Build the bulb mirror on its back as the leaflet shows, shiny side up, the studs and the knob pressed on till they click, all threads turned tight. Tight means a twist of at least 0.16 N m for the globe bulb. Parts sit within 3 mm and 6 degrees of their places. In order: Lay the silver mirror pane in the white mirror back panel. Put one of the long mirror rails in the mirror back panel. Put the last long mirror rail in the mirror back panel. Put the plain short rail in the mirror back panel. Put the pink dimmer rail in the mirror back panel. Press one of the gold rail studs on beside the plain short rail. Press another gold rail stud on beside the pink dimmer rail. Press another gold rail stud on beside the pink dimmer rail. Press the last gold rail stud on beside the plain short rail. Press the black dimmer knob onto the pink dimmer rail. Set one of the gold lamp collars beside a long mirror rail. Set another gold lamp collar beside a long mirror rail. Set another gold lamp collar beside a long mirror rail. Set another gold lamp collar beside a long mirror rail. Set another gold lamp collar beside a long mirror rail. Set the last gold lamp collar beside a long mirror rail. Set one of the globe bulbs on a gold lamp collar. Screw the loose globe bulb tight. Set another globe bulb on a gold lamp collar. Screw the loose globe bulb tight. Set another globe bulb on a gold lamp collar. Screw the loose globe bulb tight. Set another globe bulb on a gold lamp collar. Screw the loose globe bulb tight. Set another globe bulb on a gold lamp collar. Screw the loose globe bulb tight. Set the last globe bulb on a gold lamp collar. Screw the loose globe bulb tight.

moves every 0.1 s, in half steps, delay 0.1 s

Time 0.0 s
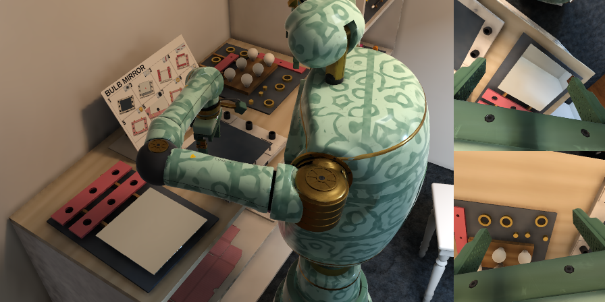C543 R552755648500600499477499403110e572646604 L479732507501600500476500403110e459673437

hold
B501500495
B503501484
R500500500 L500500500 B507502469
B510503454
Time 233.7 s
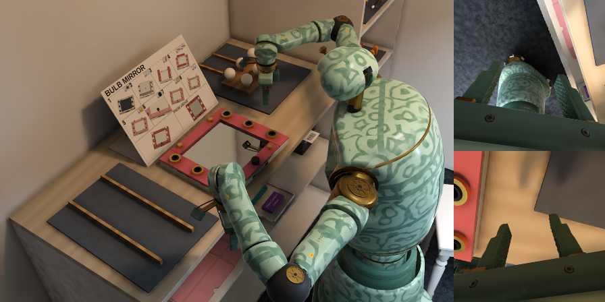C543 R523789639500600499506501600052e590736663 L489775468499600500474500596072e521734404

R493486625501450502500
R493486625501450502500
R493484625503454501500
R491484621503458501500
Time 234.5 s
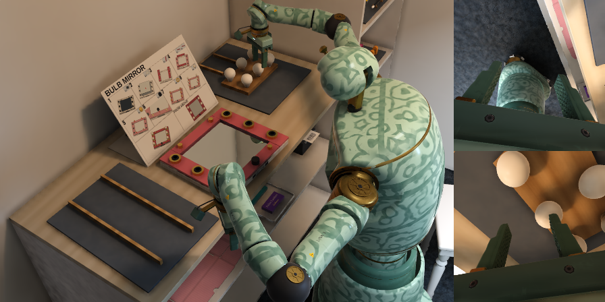C543 R519783688500600499448501586052e587733663 L490775468499600500474500596072e521734405

R498502527e489492497
R499504513
hold
hold
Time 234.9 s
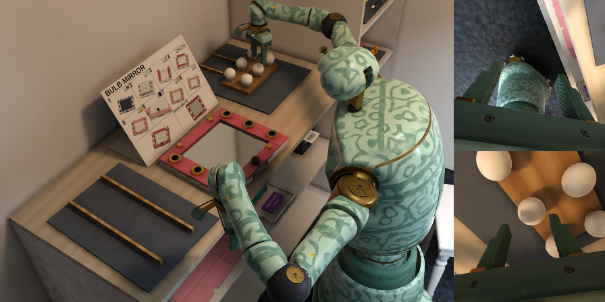C543 R518783693500600500445500584052e584732662 L490775468499600500474500596072e521734405

hold
R500512500501500502507
R498528501
R498540504
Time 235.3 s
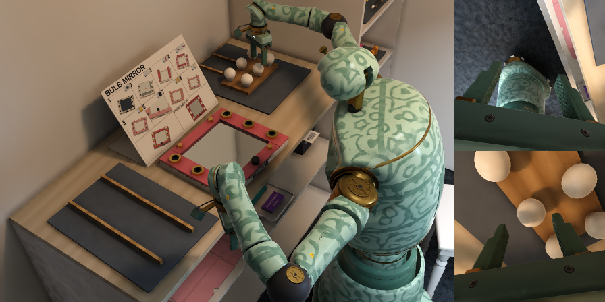C543 R518785693500600500445500584059e584732662 L490775468499600500474500596072e521734405

R498544504
R500540500
R502534499
R503524501
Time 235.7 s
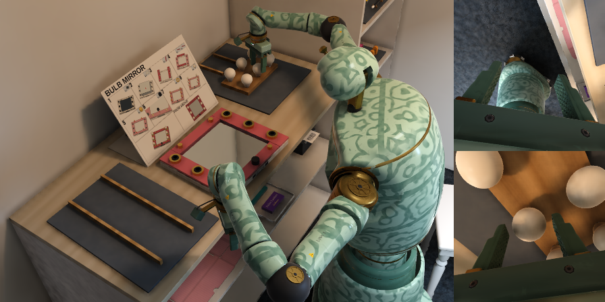C543 R518794693500600500445500584059e584735663 L489775468499600500474500596072e521734405

R500514500
hold
hold
hold
R503500501500500500460
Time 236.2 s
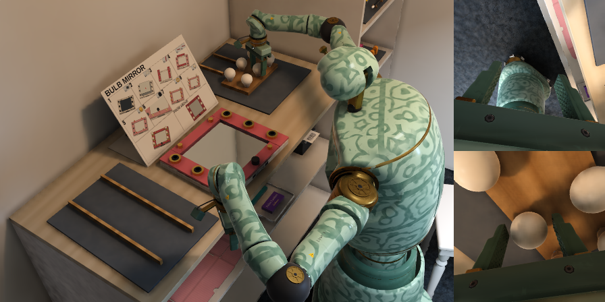C543 R518797693499600500445500584059e584737663 L490775468499600500474500596072e521734405

R502500499500500500460
R502498499500500500460
R500498500500500500490
R500498500500500500490
R500500500500500500490
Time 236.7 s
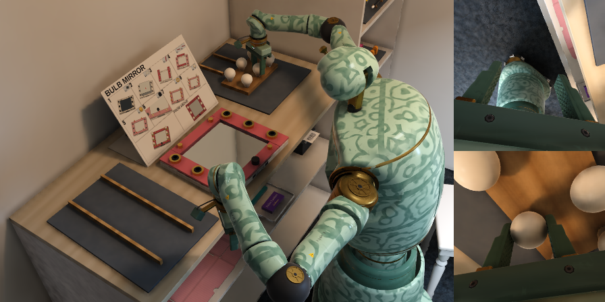C543 R518797693500600500445500584042e584737663 L490775468499600500474500596072e521734405

R502490499
R502472499
R500450500
R502432499
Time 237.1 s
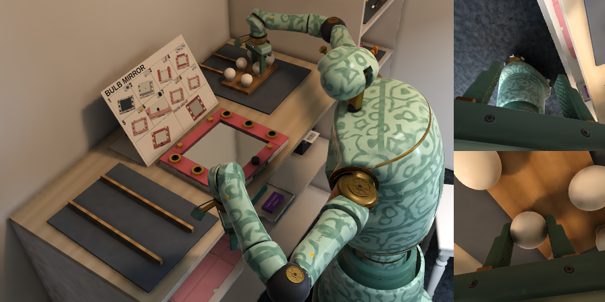C543 R518794693499600500445500584042e584736663 L489775468499600500474500596072e521734405

R497422492500498500500
R492418479500494500500
R480434453500484500500
R467462421502474499500
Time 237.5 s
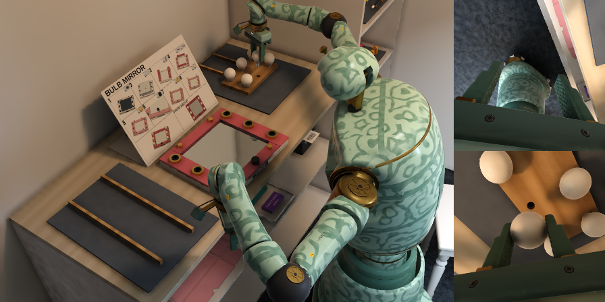C543 R517779692499600500444499583042e584731662 L490775468499600500474500596072e521734405

R455486398501462497500
R451500389499454498500e475488494
R450508383498448501500e470488493
R450510383498444501500e458488489
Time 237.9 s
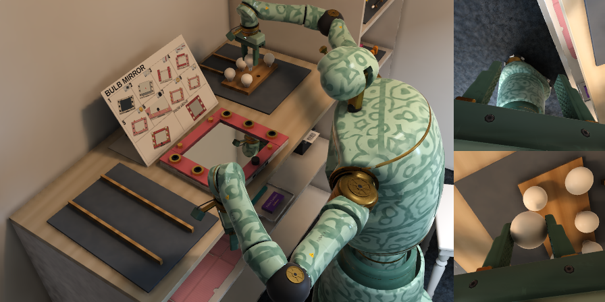C543 R509774672500600501424499565042e580728661 L489775468499600500474500596072e521734405

R451510384498438501500
R450510383498434501500
R448508384498432501500
R448508384498430501500
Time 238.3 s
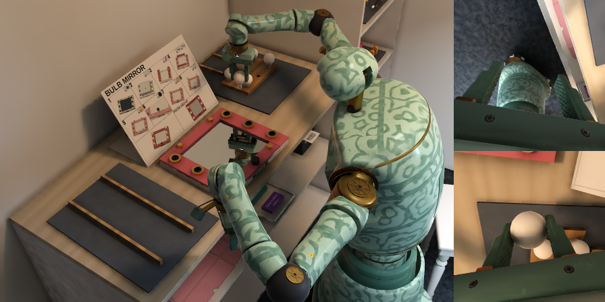C543 R498776647500600501404499526042e570725658 L489775468499600500474500596072e521734405

R450510383498428501500
R451510384498430501500
R450510383498430501500
R450510383498430501500
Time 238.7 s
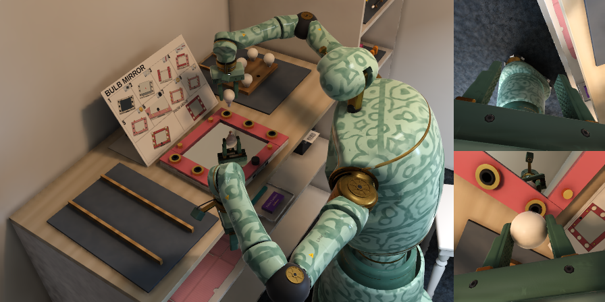C543 R488778623500600501403500475042e555723650 L489775468499600500474500596072e521734405

R449510386498430501500
R449508386498432501500
R450508383498436501500
R450510383498440501500
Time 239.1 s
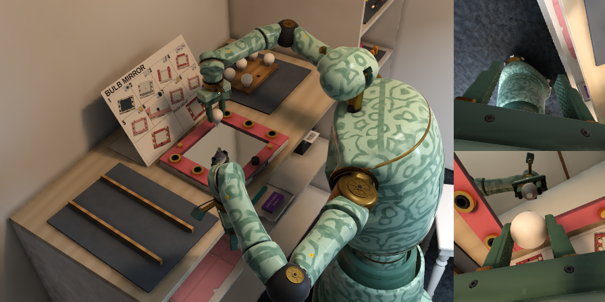C543 R477781598500600501428501430042e538722636 L489775468499600500474500596072e521734405

R450512383498446501500
R451510389497452502500
R457508402497460502500
R467506421499470503500
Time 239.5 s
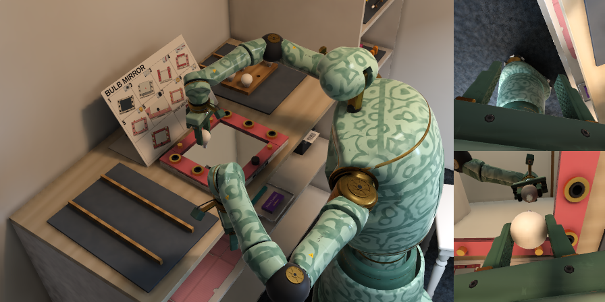C543 R467783574501600500462501408042e525723615 L489775468499600500474500596072e521734405

R476504444499480503500
R484502463498488501500
R490502476498494501500
R491502482499496503500
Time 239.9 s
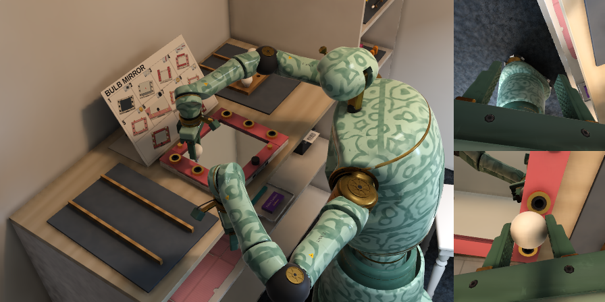C543 R461784561500600500478500403042e521725602 L489775468499600500474500596072e521734405

R494500487501496502500
R498498494500498500500
hold
hold
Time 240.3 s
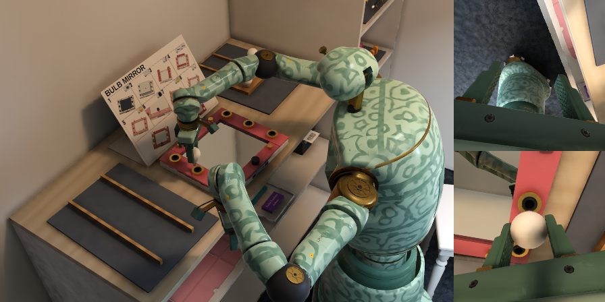C543 R460784558500600500480500402042e520726599 L489775468499600500474500596072e521734405

hold
hold
R510506496
R518512491
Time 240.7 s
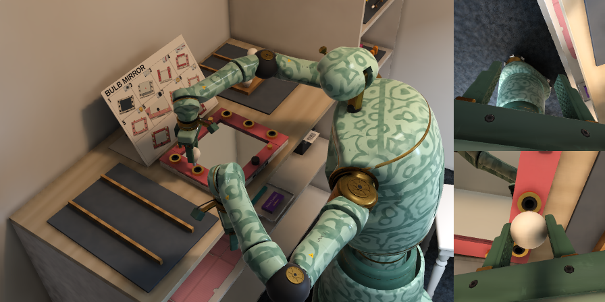C543 R460784558500600500480500402042e520726599 L489775468499600500474500596072e521734405

R515518493
R506520498
R500518500
R502514499
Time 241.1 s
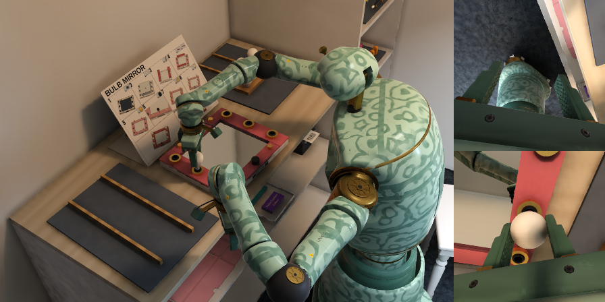C543 R462788557500600500480500402042e520727601 L489775468499600500474500596072e521734405

hold
R501502502500500500500
hold
hold
R501502502502550499500
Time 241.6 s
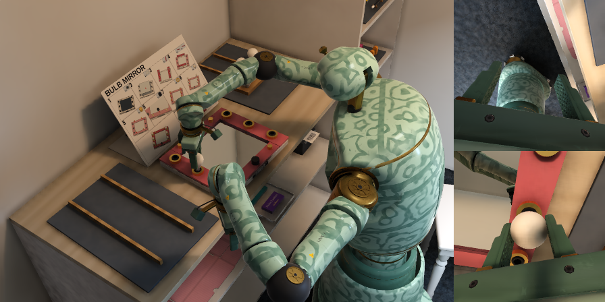C543 R462789556500600500480500402042e520728600 L490775468499600500474500596072e521734405

R501502502501600497500
R502502503501620497500
R502502503501622497500
R502502503502624496500
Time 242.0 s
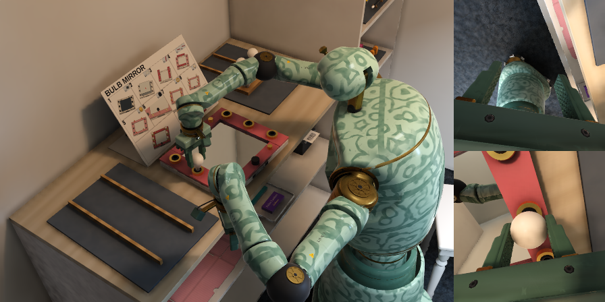C543 R462789556499600499422499437042e520729601 L490775468499600500474500596072e521734405

R501502502502622496500
R501502502501622494500
R502502503501622494500e495516496
R502502503500622493500
